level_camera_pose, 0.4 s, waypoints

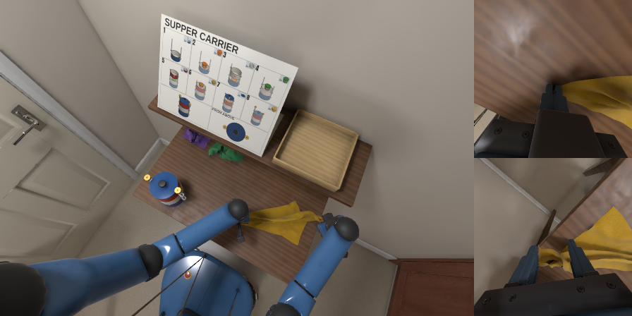R 367 949 122, 10 98 18, -92 16 -36, 50. L 14 1020 150, -1 100 -1, 100 1 -2, 4. Base. Camera 1037, 2 92 40, 100 -2 0
R592737281510598518408516464050 L504755288499600499600501498004 B500500500

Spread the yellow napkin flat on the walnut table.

R588738281510598519408516464050 L504752287499600500600501507026
